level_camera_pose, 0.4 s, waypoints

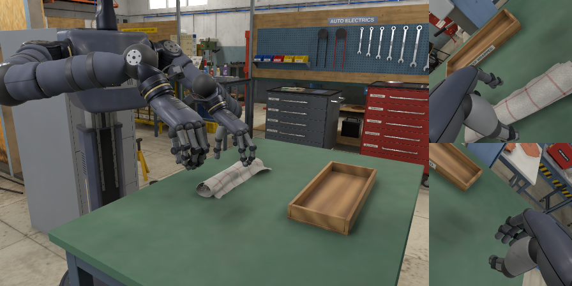R -55 224 652, 0 100 0, 84 0 -54, 29, tips 14 25 124, 21 69 125, 4 69 125, -13 69 122, -27 71 110. L 50 302 893, 0 100 0, -83 0 56, 83, tips 15 2 125, 23 -95 127, 6 -97 126, -10 -40 66, -21 -39 60. Base. Camera 1227, 0 28 96, 100 0 0
R486556413500600500584500446029t500500500i500500500m500500500r500500500l500500500 L513575473500600500417500556083t500500500i500500500m500500500r500500500l500500500 B500500500

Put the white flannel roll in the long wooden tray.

L513579473500600500418500557074t500495500i501500498m500506500r500500499l501500500
